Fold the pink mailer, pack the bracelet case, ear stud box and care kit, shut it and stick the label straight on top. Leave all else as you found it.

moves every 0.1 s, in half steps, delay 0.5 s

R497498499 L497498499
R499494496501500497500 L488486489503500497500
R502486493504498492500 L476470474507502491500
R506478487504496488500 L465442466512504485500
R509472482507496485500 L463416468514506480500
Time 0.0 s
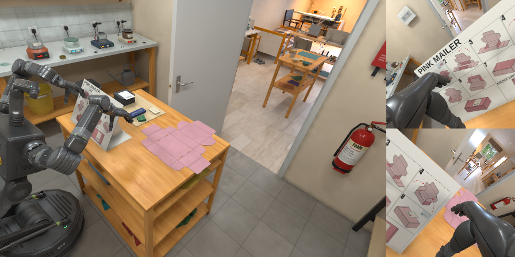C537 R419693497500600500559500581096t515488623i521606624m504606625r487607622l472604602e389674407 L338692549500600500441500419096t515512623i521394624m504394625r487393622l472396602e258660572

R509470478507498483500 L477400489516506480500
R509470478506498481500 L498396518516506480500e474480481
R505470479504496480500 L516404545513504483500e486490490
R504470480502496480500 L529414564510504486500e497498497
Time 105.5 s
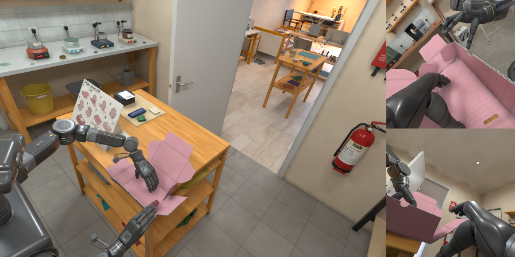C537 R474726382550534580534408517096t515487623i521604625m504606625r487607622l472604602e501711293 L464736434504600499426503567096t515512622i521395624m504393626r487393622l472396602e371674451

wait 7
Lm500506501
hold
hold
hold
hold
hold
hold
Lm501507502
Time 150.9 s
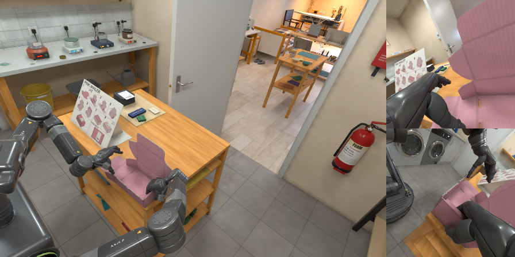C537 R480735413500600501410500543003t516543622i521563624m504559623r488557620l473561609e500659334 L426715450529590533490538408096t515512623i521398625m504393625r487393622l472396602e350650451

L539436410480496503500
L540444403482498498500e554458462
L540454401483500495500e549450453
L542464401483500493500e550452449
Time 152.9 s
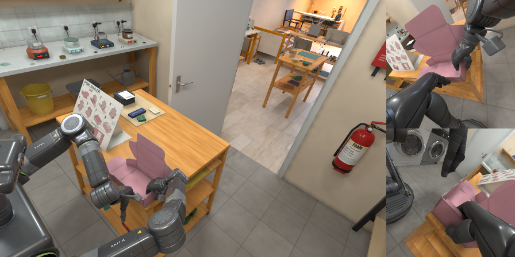C537 R480735412500600501410499543003t516543622i521563624m504559623r488557620l473561609e500659334 L457715383508599491493491401096t515512623i521398625m504393625r487393622l472396602e406651423

Rt497521490i499486495m501490495r500499500 L512494517e497500503
L506494511
L499492503
L488482489i501494498
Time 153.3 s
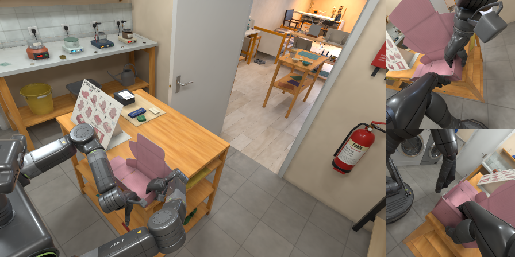C537 R480735412500600501410499543003t516543622i521563624m504559623r488557620l473561609e500659334 L460723386507599490492491401096t515512623i521398625m504393625r487393622l472396602e406658425

L480474479m501498500
L483480481i500496499m500499500
L490490491
hold
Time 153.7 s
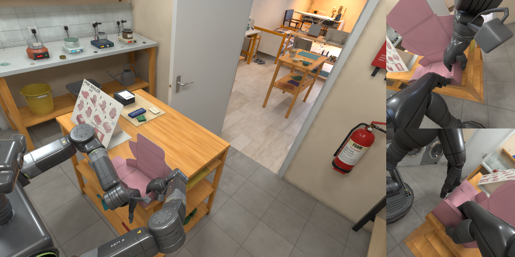C537 R480735412500600501410499543003t515543622i520562624m504559623r488557620l473561609e499659334 L462722388507599490492491401096t515512623i520399626m503395625r487393622l472396602e406658426

hold
Li500501500
Rr500498499
hold
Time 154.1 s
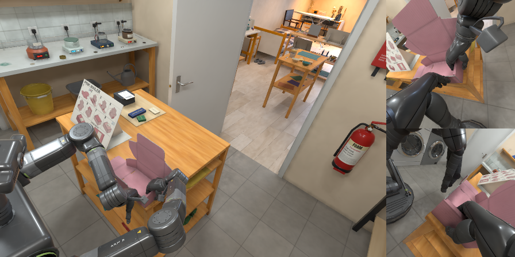C537 R480735412500600501410499543003t515543623i520562624m504559623r488557620l473561609e499659334 L460718385507599491492491401096t515512623i521394624m504393625r487393622l472396602e406657425

hold
hold
L498500501
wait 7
L501474502497498499500
L502450506494496496500
L494424519491492493500e463434511
L480416534492490490500e443406513
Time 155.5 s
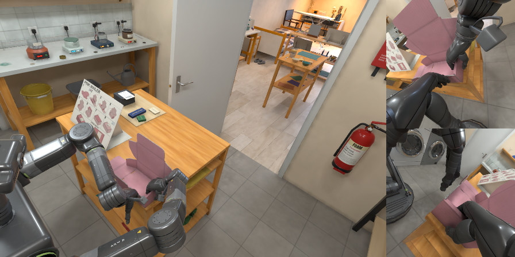C537 R480735412500600501410499543003t515543623i520562624m504559623r488557620l473561609e499659334 L460719385507599490492491401096t515512623i521395624m504393625r487393622l472396602e406657425

L465422559500488487500e429412523
L462446579509486488500
L481482596518482490500
L507512599523480492500
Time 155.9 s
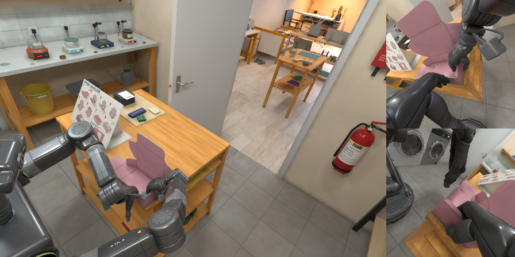C537 R480735412500600501410499543003t515543623i520562624m504559623r488557620l473561609e499659334 L460711386510599488495488401096t515512623i521395624m504393625r487393622l472396602e403652426

L539536588522480497500m500501500
L556546576521482499500
L559544554517486500500e546528475
L551540537515488501500e543522472
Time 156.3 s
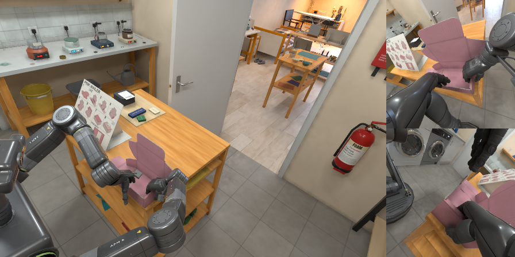C537 R480735412500600501410500543003t515543623i520562624m504559623r488557620l473561609e499659334 L455700400519598493503492400096t515512623i521395624m504393625r487393622l472396602e391640431

Rt497521490i500487495m500489494 L530536519511494500500
L513536506509498501500
L499532498506500500500
L497526499
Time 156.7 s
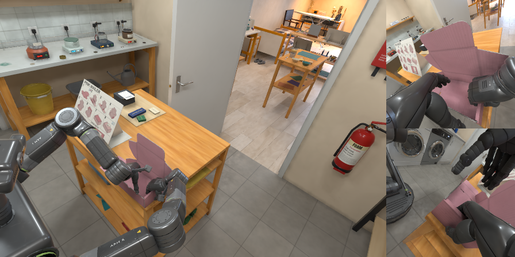C537 R480735412500600501410500543003t515543623i520562624m504559623r488557620l473561609e499659334 L464708416519598509515506401096t515512623i521395624m504394625r487393622l472396602e396645430

L497522499
L497524499
L497524499
Lt498498501
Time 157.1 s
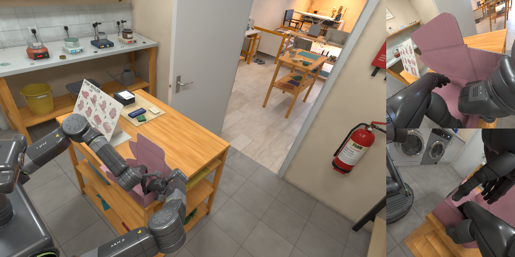C537 R480735412500600501410500543003t515543623i520562624m503559623r488557620l473561609e500659334 L468715419518597515518512402096t515512623i521395624m504394625r487393622l472396602e401649427

hold
Lt495495501
hold
Rt497516494i501492498m501492496 Lt493493502
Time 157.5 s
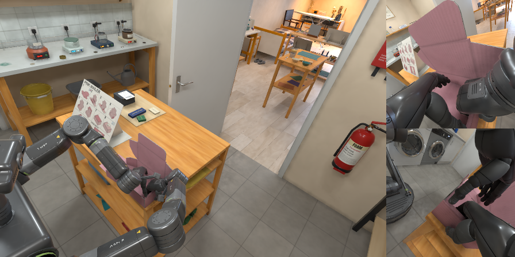C537 R480735412500600501410500543003t515542623i520562624m503559623r488556620l473561609e500659334 L468716419520597514518510402096t518515622i521395624m504394625r487393622l472396602e401650428

Rt497511496i501495499m501494498r500501500 Lt493492502
Rt498508497i501497500m501496499 Lt492492502
Rt498507498i500499500m501498500r500501501 Lt492492501
Rt498505498m501499500r500502501 Lt493492501
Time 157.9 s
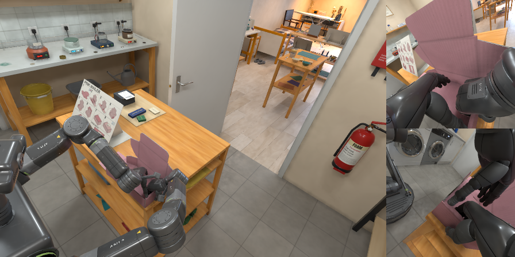C537 R480735412500600501410500543003t515542623i520562624m503559623r488556620l473561609e500659334 L468717419520597513518509402096t519516622i521395624m504394625r487393622l472396602e400650428

Rt499504499i500499500
Rt499503499i500499500m500499500 Lt496494501
Ri499500500 Lt496494501
Rt499502499m499500500 Lt496496500
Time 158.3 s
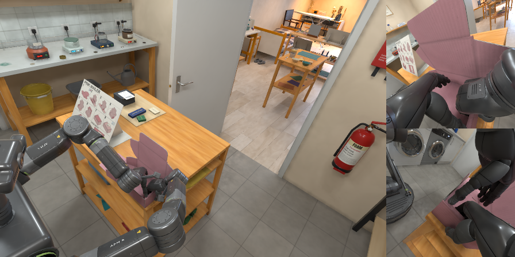C537 R480736412500600501410500543005t515541623i522563624m504559623r488557620l473561609e500659334 L468717419520597513518509402096t515513622i521395624m504394625r487393622l472396602e400650428

Rt500502499i500501500m500499500r500501500 Lt497496500
R499502498t500501500i501500500m501500500 L497520499
R499496498t501500500m501500500r501500500 L497524499t496496500
R499494498t500499500i500501500m500501500r500501500l500501500 L496526499
Rt500498500i500501500m500502500r500502500l500502500
Rt500498500i500502500m500502500r499503500l500503500 Lt498496501
Rt500496500i500504500m500504500r500504500l500505500 Lt499496501
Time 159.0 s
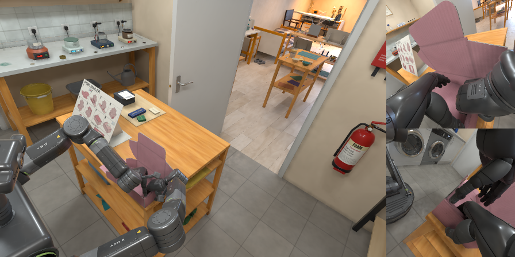C537 R480736412500600501410500543007t515540623i521564624m504560624r488559621l473561609e499659334 L468717419520597513518509402096t514511622i521395624m504394625r487393622l472396602e400650428

R500498500t500488500i500508500m500507500r500508500l500509500 L497522499
Rt500488501i500506501m500505501r500507501
Ri500502501
R500498500t500495501i500498501m500501501 Lt499495501
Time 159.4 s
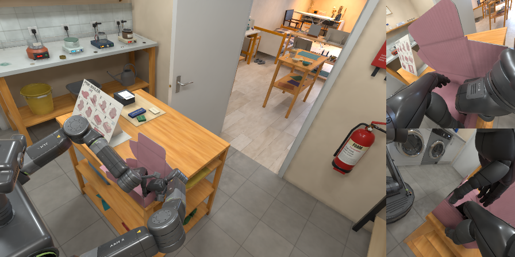C537 R480735412500600500410500543010t515539624i521565625m504562624r488561621l473563609e499659334 L468717419520597512518508402096t513511622i521395624m504394625r487393622l472396602e400651429

Ri500497500
hold
hold
hold
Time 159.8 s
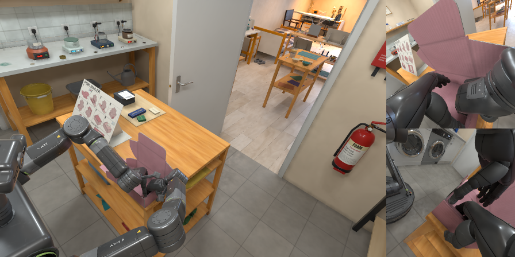C537 R480735412500600500410500543028t515528624i522573625m504568625r488569621l473572609e500659334 L468717419520597512518508402096t514512622i521395624m504394625r487393622l472396602e400651429

hold
Lt499496501
Lt500496501
hold
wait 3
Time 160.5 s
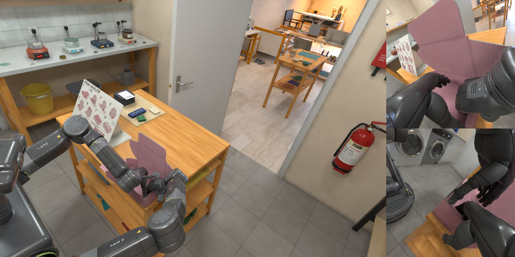C537 R480735412500600500410500543030t514524625i521570625m504569625r487569622l473572609e500659334 L468717419520597512518508402096t514512622i521395624m504394625r487393622l472396602e400651429

hold
hold
Lt498495501
L497516499
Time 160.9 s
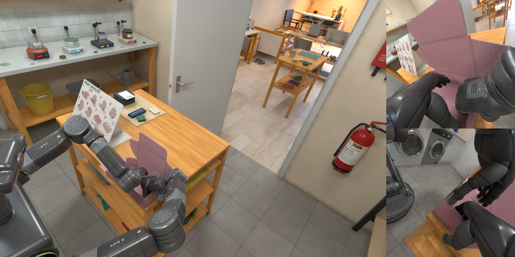C537 R480735412500600500410500543030t514524625i521570625m504569625r487569622l473572609e500659334 L468717419520597512518508402096t516513622i521395624m504394625r487393622l472396602e400651429

L497498499
L496480499
L494462500e498472488
L482454504t500501500
L457466515t501503500
R496494499t501498500i500502500m500502500r500502500l500502500 L433482528t501503500
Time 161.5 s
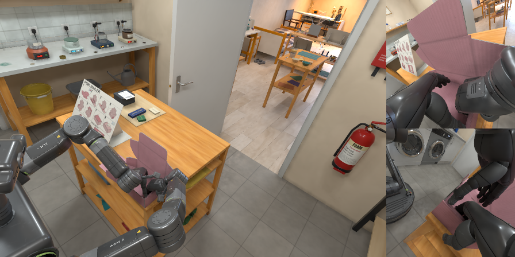C537 R480735412500600500410500543030t514524625i521570625m504569625r488569622l473572609e500659334 L468717419520597512518508402096t515512622i521395624m504394625r487393622l472396602e400651428

R496490501 L426492532t501502500
R496480501r500502500 L432494530
R498460501 L450494520e459486523
R499444498 L462494513e471490514
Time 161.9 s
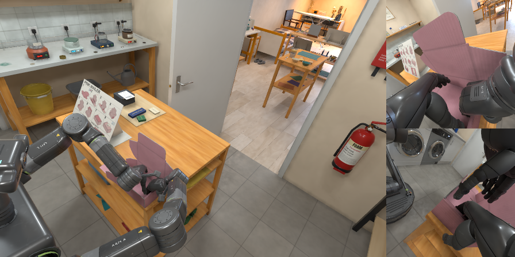C537 R481735412500600500410500543030t514524625i521570625m504569625r487569622l473572609e500658334 L466711419518597515518512402096t514509623i521395624m504394625r487393622l472396602e397645429

R499432498 L472496510
R499434496 L472498512
R498432501 L472496512
R498440501 L474496511
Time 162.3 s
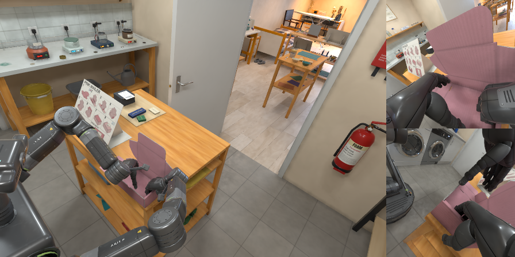C537 R480733412500600500410500543034t515523625i522572625m504571625r487572622l473574609e499656333 L454709425519597515518512402096t515512623i521395624m504394625r487393622l472396602e387643436

R497462499 L483498506
R497484499
hold
hold
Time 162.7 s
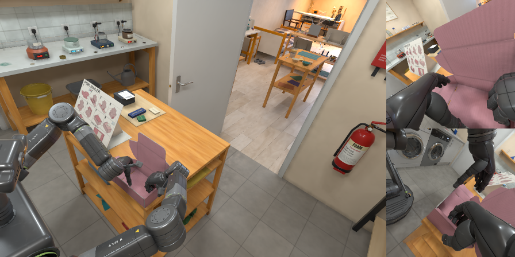C537 R480720412500600500410500543034t515522625i522572625m504571625r487572622l473574609e498650331 L448709427518597516518512402096t515512623i521395624m504394625r487393622l472396602e382642438

hold
hold
R497498497
L497498497
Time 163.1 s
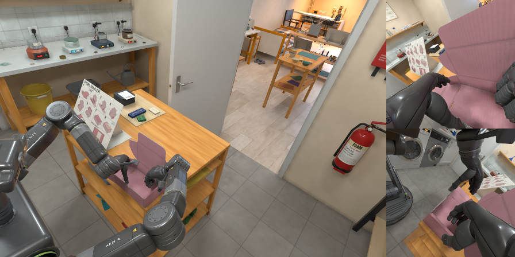C537 R480714412500600500410500543034t515522625i522572625m504571625r487572622l473574609e498648331 L445708429518597516518512402096t515512623i521395624m504394625r487393622l472396602e380642439

R497498497
hold
hold
hold
hold
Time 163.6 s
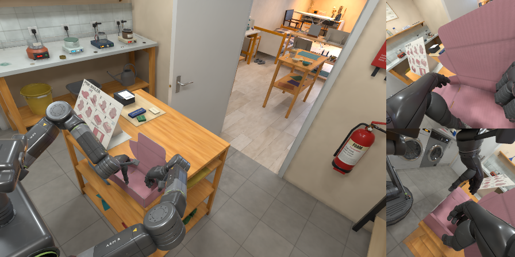C537 R480714412500600500410500543034t515522625i522572625m504571625r487572622l473574609e498648330 L445708429518597516518512402096t515512623i521395624m504394625r487393622l472396602e380642439

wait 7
L486504520496498506500
L472510542491496512500
L459516565486494515500
L454518573483494519500e443514531
L451520577481494519500e443512526
L456520573483494519500
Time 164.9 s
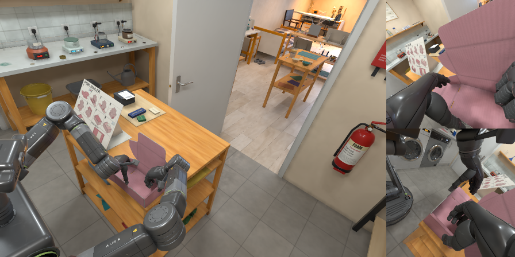C537 R480714412500600500410500543034t515522625i522572625m504571625r487572622l473574609e498648330 L445709428518597515518512402096t515512623i521395624m504394625r487393622l472396602e380642440

L469528551489496512500
L484536527496498508500
L494544506
L497546497
